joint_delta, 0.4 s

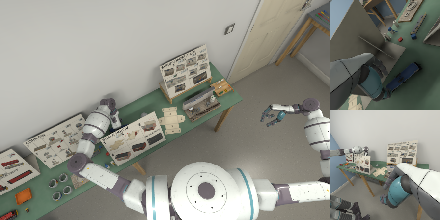R joints -33 81 48 97 139 -86 -24, 424 -517 1203, -44 54 -71, 77 64 1, 9, tips 21 37 153, 24 79 155, 9 54 93. L joints 74 63 -73 84 102 -101 -158, 594 468 953, 20 -23 -95, 98 13 17, 45, tips 21 -25 153, 34 -91 155, 9 -91 155. Torso joints 551. Base. Camera 4 122 2392, 43 0 -90, -8 -100 -4

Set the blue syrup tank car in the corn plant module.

R501499501500500499501499t500500500m500500500 L488493478469492528468499t500499500i500501500m500499500 B500500500
